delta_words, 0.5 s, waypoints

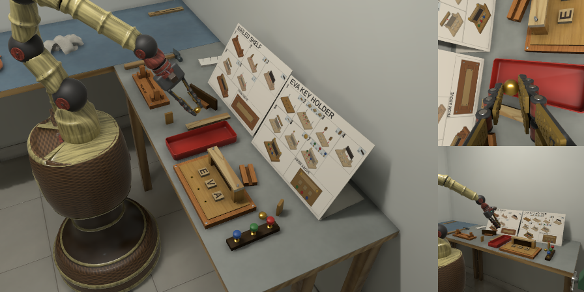R -91 905 1195, 55 83 -6, -72 44 -54, 24. Base. Camera 1073, 0 68 74, 100 0 0

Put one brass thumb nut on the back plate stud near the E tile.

R right 42 down 11 near 126 tipnear 5 ccw 8 tipleft 19 close 24 B500500500
